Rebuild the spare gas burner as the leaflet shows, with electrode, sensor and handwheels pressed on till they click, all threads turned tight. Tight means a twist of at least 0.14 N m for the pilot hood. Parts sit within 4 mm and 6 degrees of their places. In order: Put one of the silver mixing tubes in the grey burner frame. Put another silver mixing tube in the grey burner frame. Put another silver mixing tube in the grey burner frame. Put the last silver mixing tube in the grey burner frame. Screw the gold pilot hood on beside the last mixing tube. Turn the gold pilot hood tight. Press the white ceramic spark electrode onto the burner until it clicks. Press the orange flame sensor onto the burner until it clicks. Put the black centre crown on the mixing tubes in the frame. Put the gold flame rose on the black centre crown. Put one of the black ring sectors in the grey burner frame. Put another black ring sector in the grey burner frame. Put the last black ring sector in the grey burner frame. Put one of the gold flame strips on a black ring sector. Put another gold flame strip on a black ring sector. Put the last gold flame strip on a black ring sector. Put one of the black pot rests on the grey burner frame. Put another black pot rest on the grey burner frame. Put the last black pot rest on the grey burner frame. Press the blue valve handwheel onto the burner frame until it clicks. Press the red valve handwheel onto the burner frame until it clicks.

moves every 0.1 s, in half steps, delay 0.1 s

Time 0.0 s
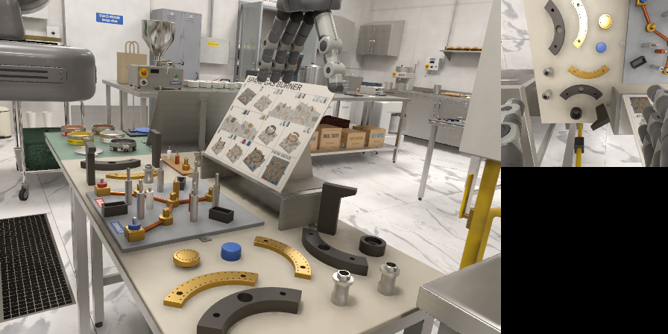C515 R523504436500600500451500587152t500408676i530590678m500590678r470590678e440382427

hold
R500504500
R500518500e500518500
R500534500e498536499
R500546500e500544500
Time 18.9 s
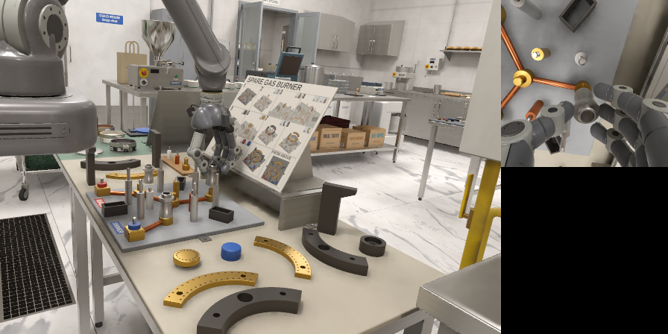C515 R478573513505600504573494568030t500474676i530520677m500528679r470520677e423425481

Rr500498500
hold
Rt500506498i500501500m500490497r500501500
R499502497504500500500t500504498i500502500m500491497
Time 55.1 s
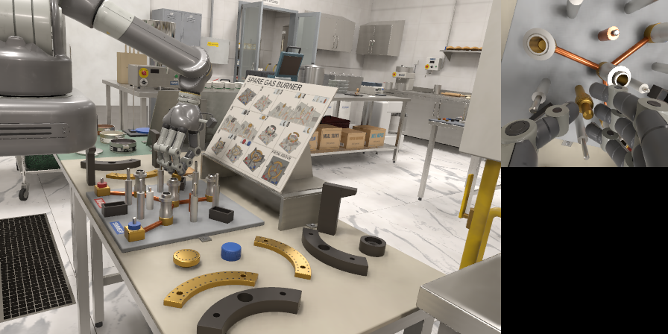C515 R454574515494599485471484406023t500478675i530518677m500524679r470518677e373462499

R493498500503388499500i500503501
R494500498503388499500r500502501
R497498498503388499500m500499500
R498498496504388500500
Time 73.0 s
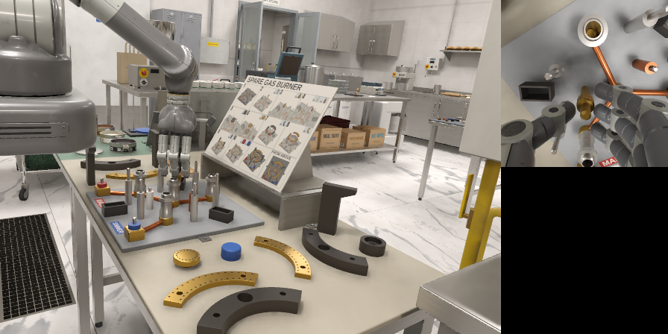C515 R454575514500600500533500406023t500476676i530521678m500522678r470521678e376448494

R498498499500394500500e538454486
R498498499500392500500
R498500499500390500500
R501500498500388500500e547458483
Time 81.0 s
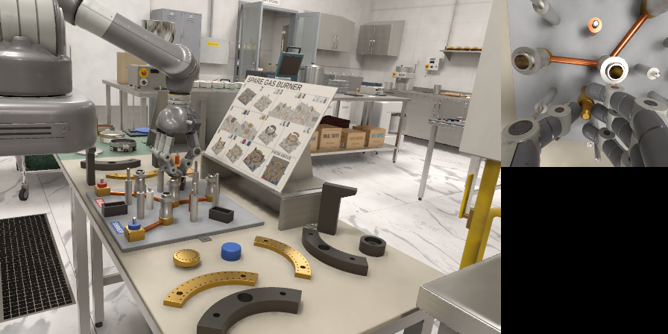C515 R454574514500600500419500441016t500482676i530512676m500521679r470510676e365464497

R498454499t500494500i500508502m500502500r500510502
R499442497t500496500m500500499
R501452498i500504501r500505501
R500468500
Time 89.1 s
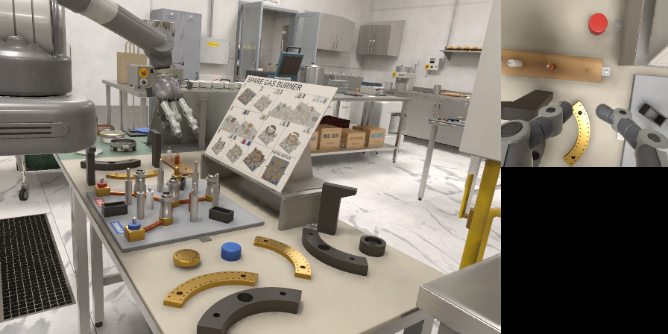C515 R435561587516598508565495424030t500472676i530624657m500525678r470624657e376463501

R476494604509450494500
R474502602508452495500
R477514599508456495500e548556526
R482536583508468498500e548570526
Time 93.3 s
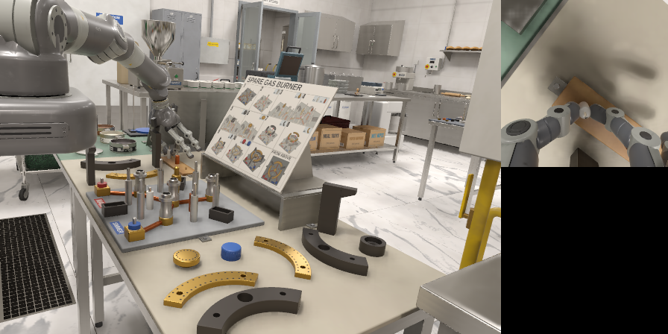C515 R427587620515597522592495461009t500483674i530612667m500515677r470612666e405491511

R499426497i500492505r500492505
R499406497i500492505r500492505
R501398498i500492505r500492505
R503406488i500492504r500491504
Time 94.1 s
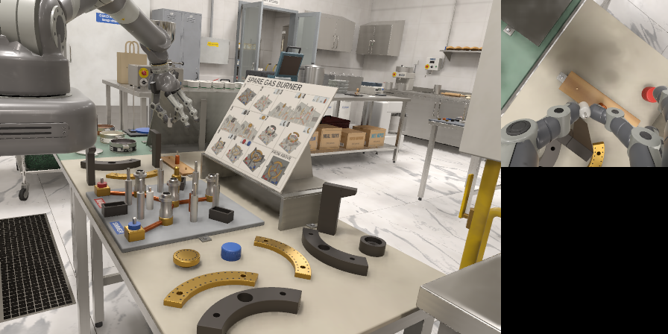C515 R428554611515596522590496457009t500483674i530596676m500515677r470595676e397455502

R510504404498530499500
R510506399498536499500
R512506396497536501500
R511508398497536501500
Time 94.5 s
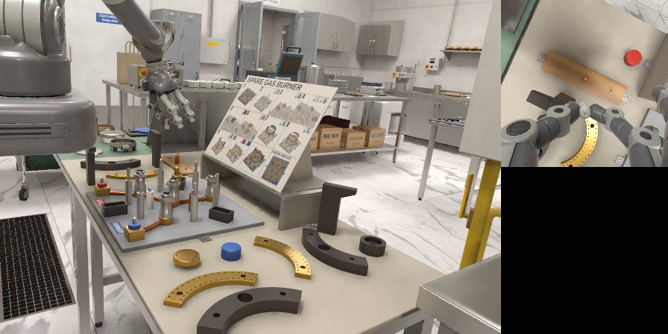C515 R431555586520596517575496434009t500483674i530594676m500515677r470595676e388440493

R511508398498536499500
R509506397497536498500
R511506398497536498500
R513508399498536499500
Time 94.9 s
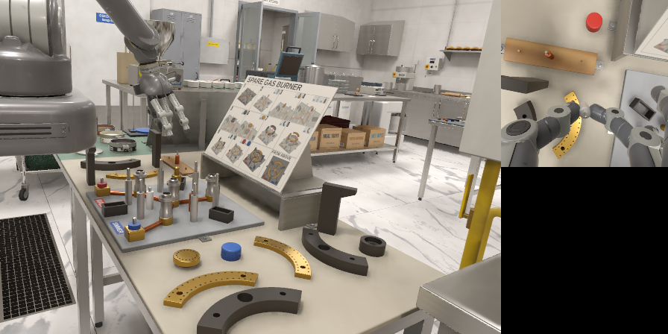C515 R432557566524596512557496418009t500483674i530594676m500515677r470595676e381431484

R513508399497536501500
R511506398497536501500
R511506398498536499500
R511506398498536499500
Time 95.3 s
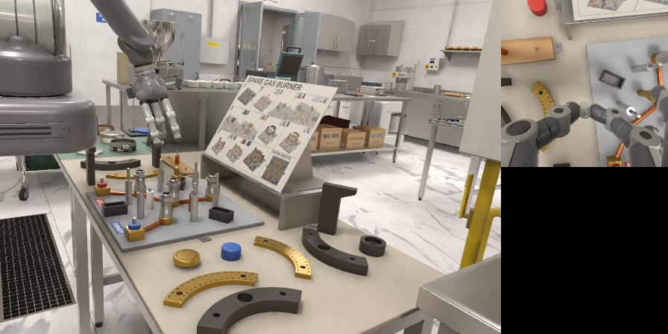C515 R435558543525597505533496406009t500483674i530594676m500515677r470595676e376425476

R511506398497536501500
R513506399498536499500
R513508399498536499500
R510508399497536501500
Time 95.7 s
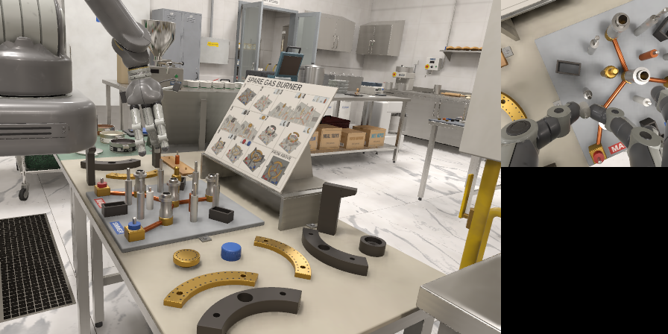C515 R437560519526597498505496400009t500483674i530594676m500515677r470595676e373421470

R511508398497534501500
R512512401498530499500
R510528414498522499500
R508542432498512499500
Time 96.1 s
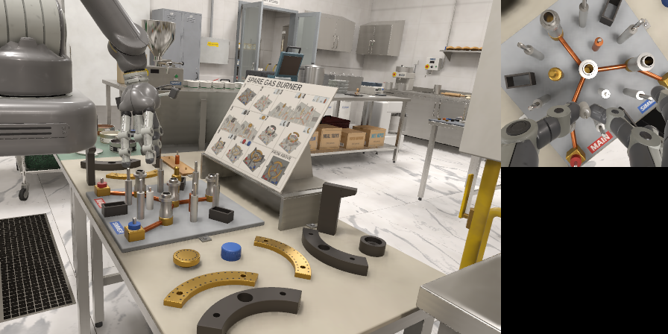C515 R440564495524597491480496402009t500483674i530594676m500515677r470595676e374419467

R506544461
R501536484
R500520496
hold
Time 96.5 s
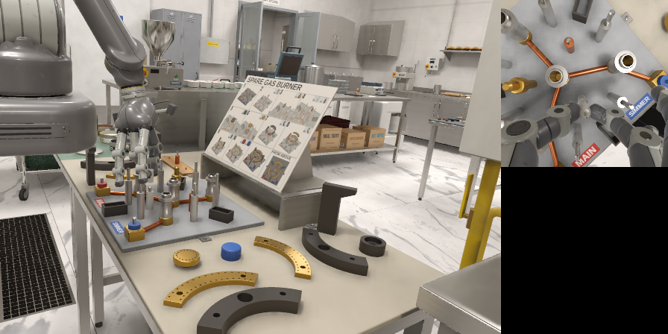C515 R440571489524596490478495403009t500483674i530594676m500515677r470595676e377421472

hold
hold
R500502500
R499504502499500502500
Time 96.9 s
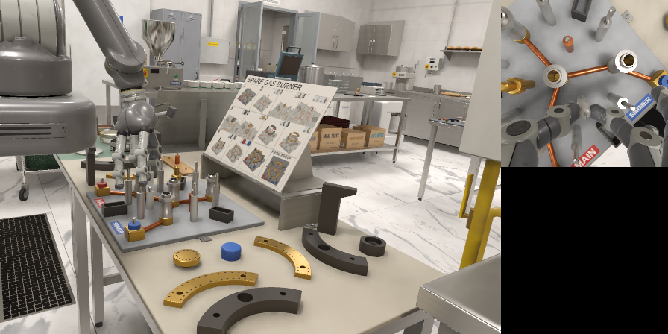C515 R441572489524596490478495403009t500483674i530594676m500515677r470595676e377421472

R502506501
R502510501
R500510500
R500510500
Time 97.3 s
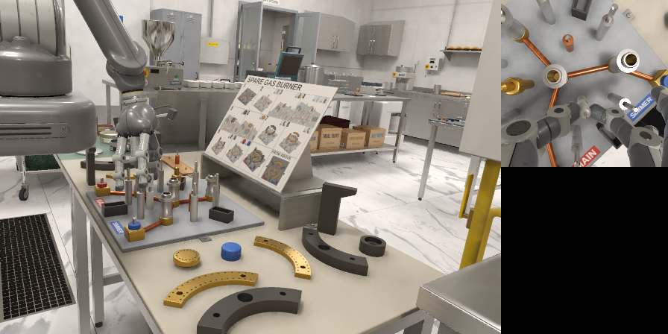C515 R441574490524597489478494403009t500483674i530594676m500515677r470595676e378423474

R500510500
R500510500
R500510500
R501510498
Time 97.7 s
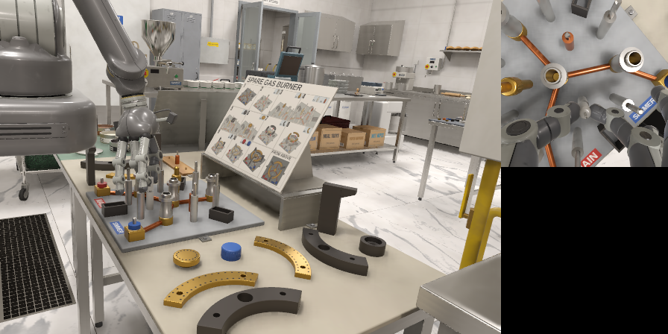C515 R441576490524597489478494403009t500483674i530594676m500515677r470595676e379424476

R501510498
R501514498
R500518500
R500520500
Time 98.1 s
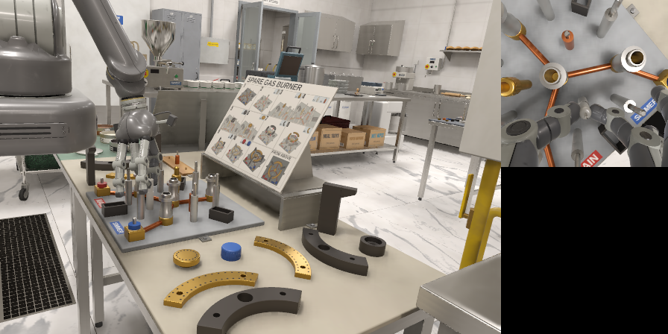C515 R441577490524597489478495403008t500484674i530594676m500515676r470595676e380424477

R500500500
hold
hold
hold
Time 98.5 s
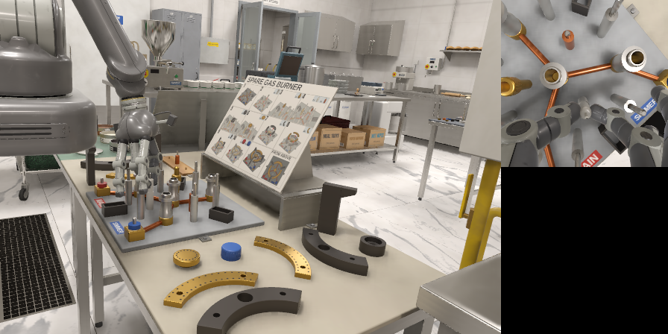C515 R441577490524597489478495403008t500484674i530594676m500515676r470595676e379424477

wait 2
R501504498t500522489m500465481
Rt500509497m500485495
Rt500499500m500500501
R499500497t500498500m500502500
R499484497t500497500m500503500
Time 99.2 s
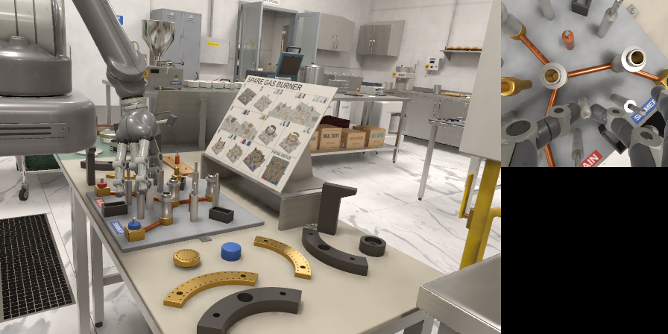C515 R441577490524597489478495403012t500482675i530594676m500517677r470595676e379424476

R500462500t500497500m500503500
R499436509t500493500i500514493m500506500r500513493
R499422523t500493501i500520489m500506501r500519489
R500442559500494500500i500520488r500523486
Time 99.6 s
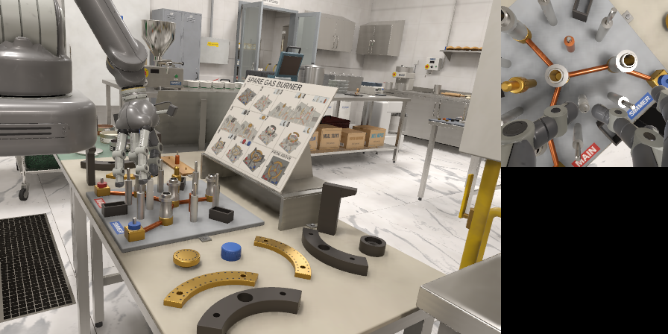C515 R440566491523597490478495403021t500477675i530601673m500522677r470601673e374418466

R498474592499488502500i500516489r500516489
R499498609499484502500i500512491r500511491
R498510610499480502500t500498500i500508493m500501500r500506495
R498510606501478503500i500504496r500504496
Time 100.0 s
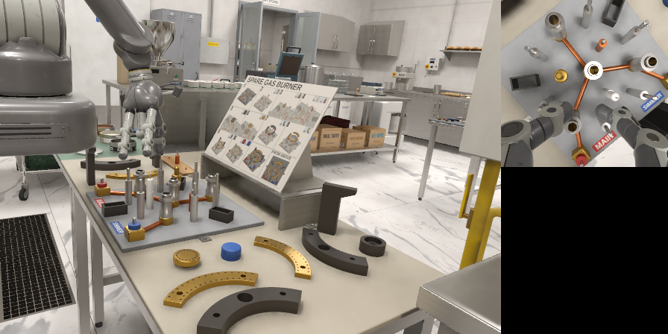C515 R440561511523597491488494401028t500473675i530621660m500525678r470621660e373424473

R498510606502478504500i500502498
R497512608502478504500
R497512608502478504500i500501499r500505496
R497510608501478506500r500505496
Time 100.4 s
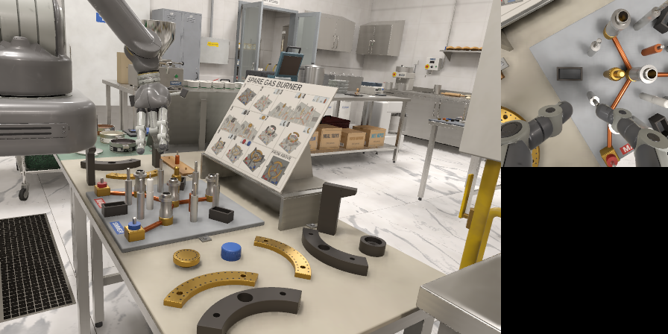C515 R440564538522597495507493400030t500472675i530624657m500525678r470620661e377433484

R499510609503478507500
R499510609504478505500
R497510608502478504500
R497510608502478504500
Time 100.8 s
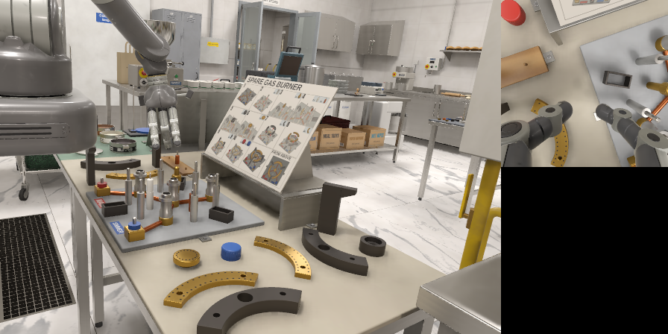C515 R439566563519598498524493403030t500472675i530624657m500525678r470624657e383443494

R499512609502478504500
R497512608501478506500
R497510605501480506500
R499510594502484504500
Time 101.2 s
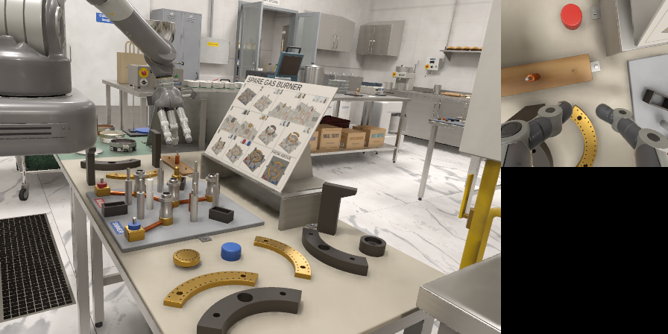C515 R438569584516599500538493408030t500472675i530624657m500525678r470624657e393459504

R501512584503488502500
R501514569503492502500
R499520549502496501500
R500518529503498499500
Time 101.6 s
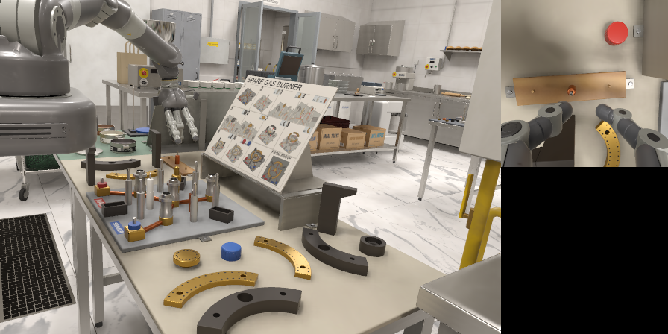C515 R438572601515599500545494411030t500472675i530624657m500525678r470624657e403477510

R501508513
hold
hold
R500500500
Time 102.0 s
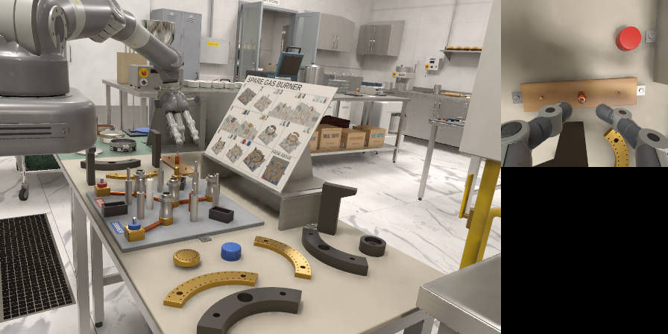C515 R438574603515599502546494411030t500472675i530624657m500525678r470624657e404480510

R500506500
R498518499
R498536499
R500554500
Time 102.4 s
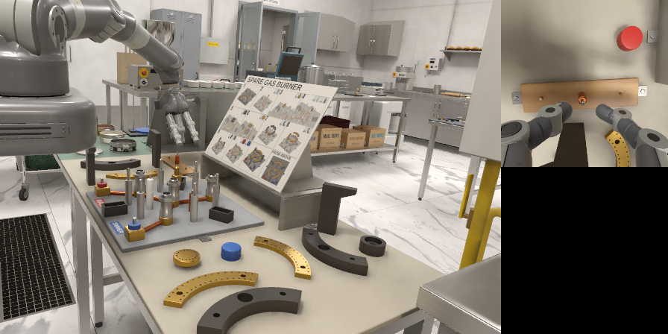C515 R438578603515599502546495411030t500472675i530624657m500525678r470624657e404482510

R501558498
R501546498
R500526500
R500510500
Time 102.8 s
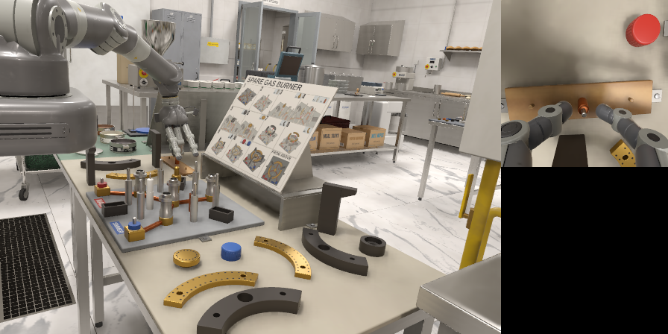C515 R438588603515599501546494411030t500472675i530624657m500525678r470624657e405489511

hold
hold
R500500500t500502500m500497500
Rt500511500m500488500
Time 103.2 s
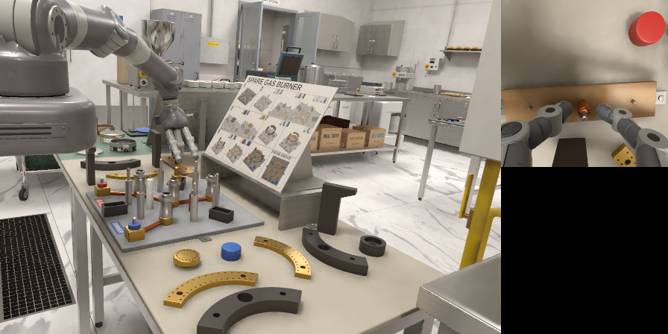C515 R438588603515599502546495411028t500473675i530624657m500524678r470624657e405489511

hold
Rt500511500m500495500
Rt500504500m500496500
Rt500508497i500498502m500484494r500499501
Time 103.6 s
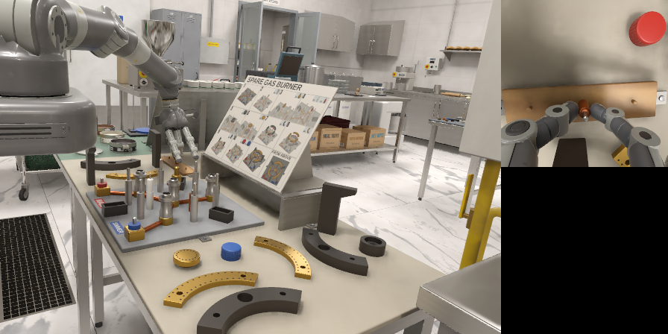C515 R438588603515599502546495411013t500482676i530624657m500518679r470624657e405489511

Rt500518491i500496504m500466482r500495504
Rt500526486i500493506m500457473r500492507
R500500500t500523488i500492506m500462477r500492506
Rt500524489i500492506m500461478r500492506
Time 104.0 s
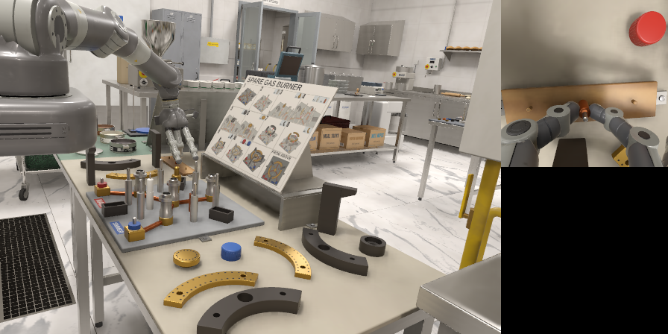C515 R438589603515599502546495411009t500483675i530617663m500515678r470616664e406489511

R500498500t500524488i500492506m500460477r500492506
R501486498t500525488i500492505m500459476r500492505
R501468498i500492505r500492505
R502442494i500492505r500492505
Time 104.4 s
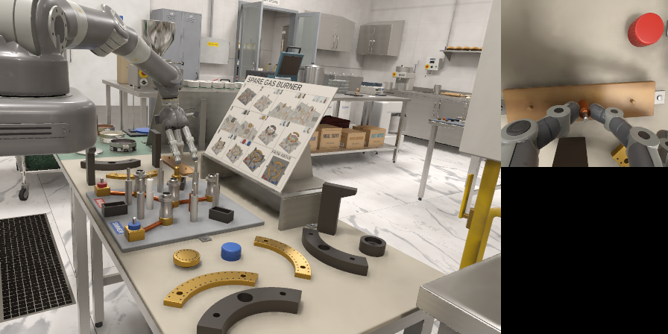C515 R438585603515599502546495411008t500483675i530608669m500515678r470608670e405486511

R504424483t500524488i500492505r500492505
R507420467500494500500i500492505m500460476r500493504
R514426449500488500500i500491504r500496502
R519438434497484501500
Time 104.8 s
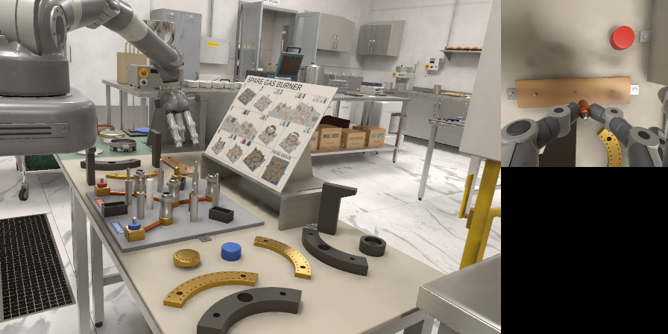C515 R440569596515599504550496413008t500483675i530599674m500515678r470600675e399465507

R522454421497478501500m500459476r500498501
R523468413498472499500
R524476404498470499500
R526484400498470499500
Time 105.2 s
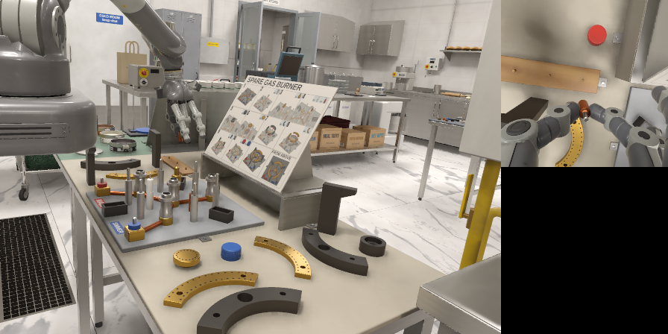C515 R445561577514599506566495425008t500483675i530595676m500515678r470598675e398443496

R528490401497470501500
R528492401497470501500
R528494401498470499500
R527494399498470499500
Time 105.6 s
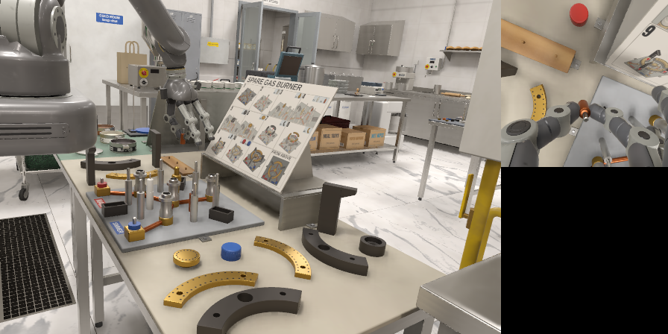C515 R452559552512599510584495446008t500483675i530595676m500515678r470598675e404426484

R526494400497470501500
R528492401497470501500
R528492401497470501500
R528494401499470502500
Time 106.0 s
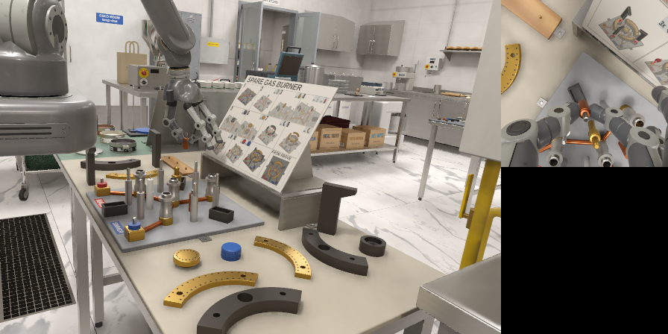C515 R458558530510599512595495468008t500483675i530595676m500515678r470598675e413415471

R528494401500470500500
R528494401500470500500
R526496400497470501500
R528504401497472501500
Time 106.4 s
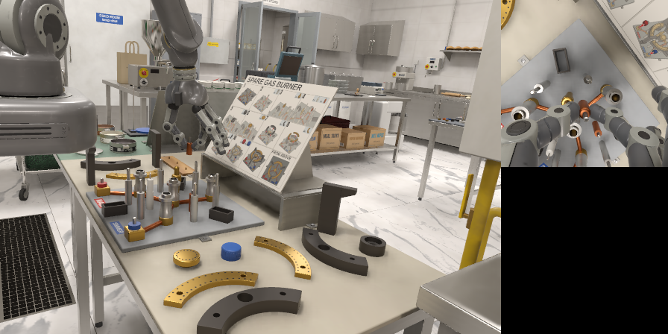C515 R463557511507599514599494489008t500483675i530595676m500515678r470598675e423407457

R528514404499474502500
R524532415499480502500
R517554437
R510560462497498501500
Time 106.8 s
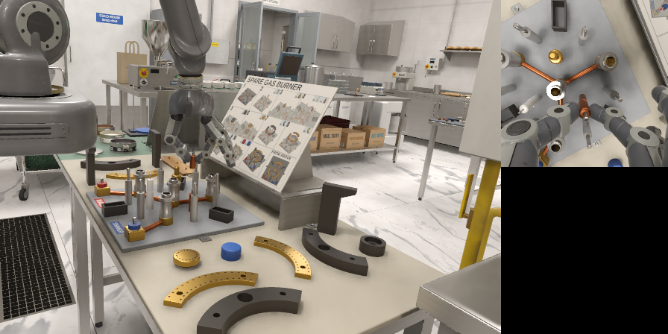C515 R468566491505599514600495503008t500483675i530595676m500515678r470598675e434407450

R505550484
R500530496500500500500
hold
hold
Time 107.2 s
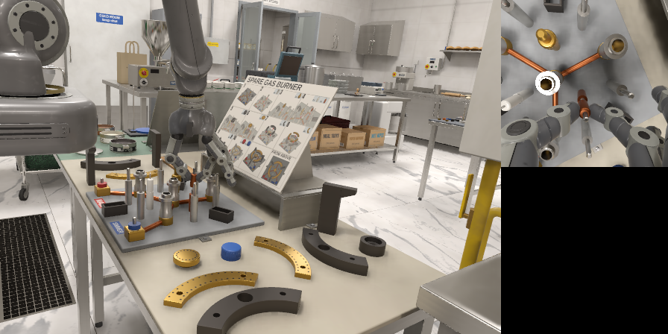C515 R468571490504599514600495504008t500483675i530595676m500515678r470598675e441411453

hold
hold
R500502500501500498500
R500504500500500496500
R499508502499500494500
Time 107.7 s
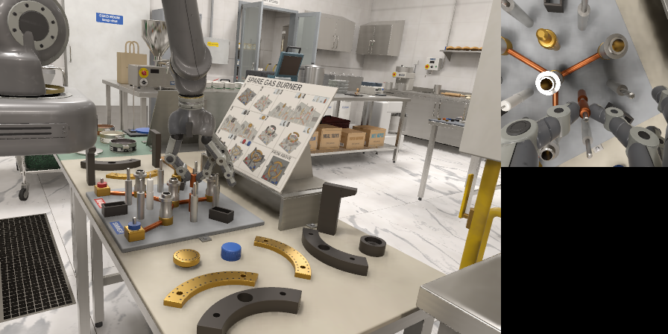C515 R468572490505599514600494504008t500483675i530595676m500515678r470598675e441411454

R497510501
R500510500
R501510498
R500510500
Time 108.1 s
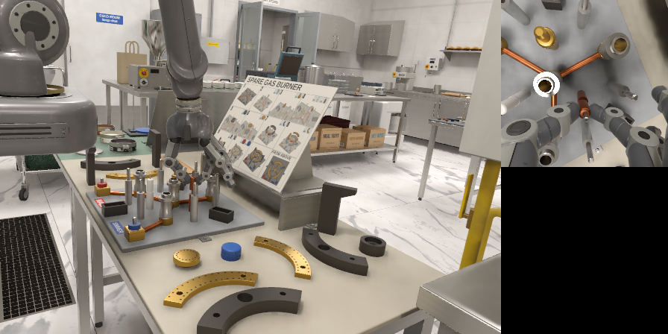C515 R468574490507599514600492504008t500483675i530595676m500515678r470598675e442412456

R500510500
R500510500
R500510500
R500510500
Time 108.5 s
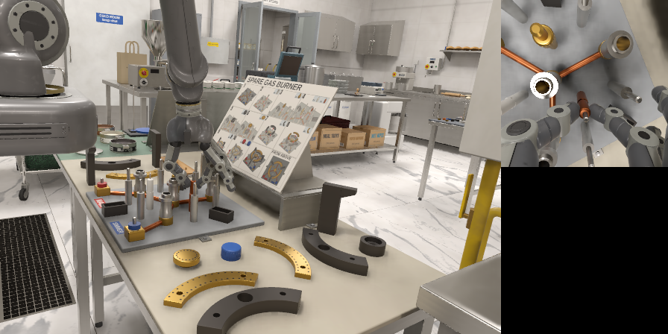C515 R468576490507599514600492504008t500483675i530595676m500515678r470598675e444414457

R498514499
R500518500
R500522500500500500500t500526487i500500501m500457474r500499500
R502500501t500527486m500455472
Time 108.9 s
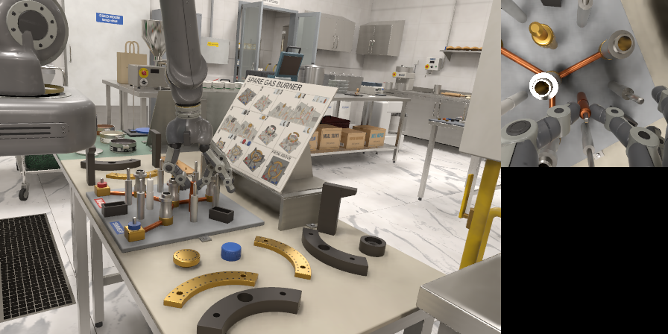C515 R468577490508599514600491504008t500483674i530595676m500515677r470597676e445414457

R500500500r500499500
Rt500528485i500499500r500498501
R500502500
hold
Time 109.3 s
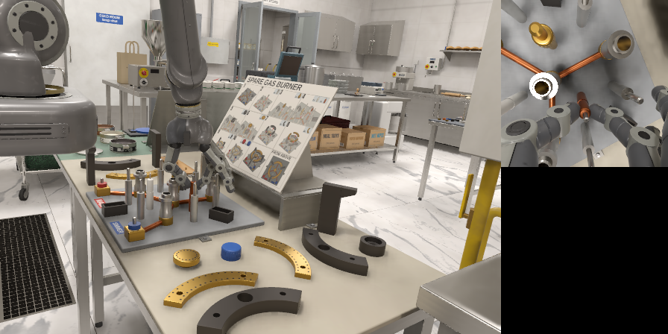C515 R468576490508599514600492504008t500483674i530594676m500515677r470596676e444414457

hold
Rt500524488m500461477
R500504500t500510496m500482493
Rt500499500m500500501
R500500500t500498500m500501500
R498484499t500497500m500503500
R501462498t500497500m500503499
R505434492t500492500i500512494m500509499r500512493
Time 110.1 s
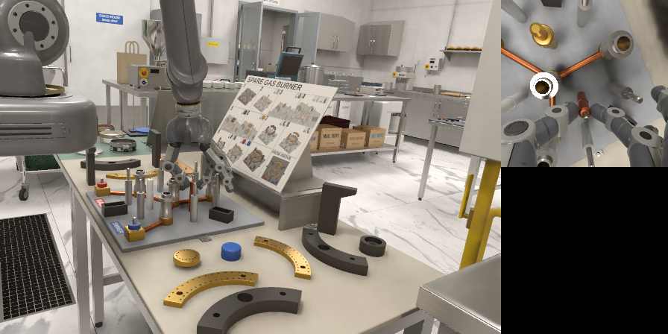C515 R468574490508599514600492504015t500480675i530594676m500518678r470595677e440411455

R512422477t500493501i500517491m500508500r500517491
R530446450499502502500i500517490r500517490
R550480423497504501500i500516489r500516489
R562504411496508502500i500514490r500512491
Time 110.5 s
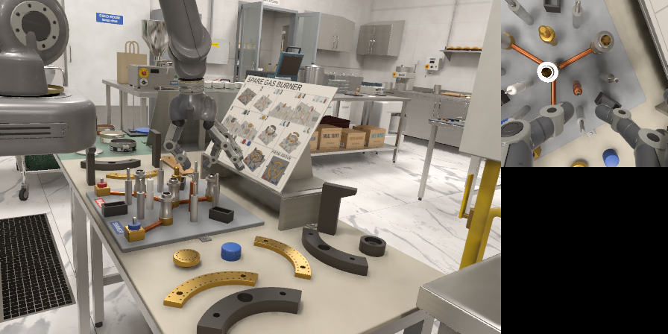C515 R473561482508599514600492503028t500473675i530611667m500525678r470611668e435404443

R562514414496510502500i500510492r500511491
R570518424494510501500i500506495
R580520435494510501500
R594520451494510501500i500505496r500504496
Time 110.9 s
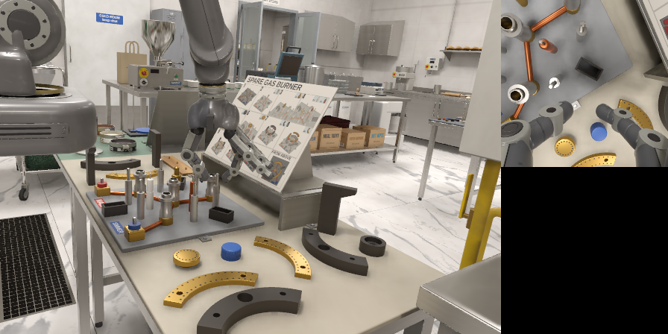C515 R488564464507599511600493496029t500473676i530621661m500526678r470622660e446407438

R600518462494510501500
R603518473494510501500i500504496
R605518482496510500500i500501499
R606518490497510501500
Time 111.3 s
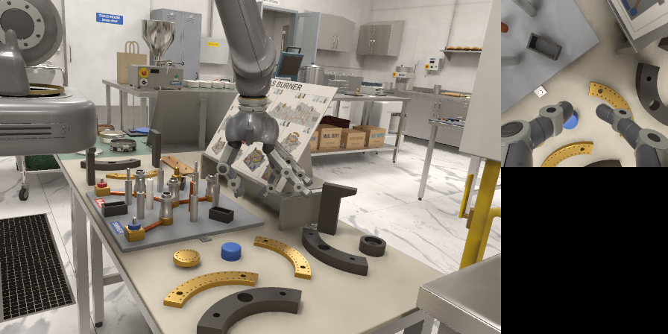C515 R511568456506600507599495488029t500473676i530625657m500526678r470622660e459415441

R605518496497510501500
R606518502496510500500
R608516503496510500500
R608516506497508501500
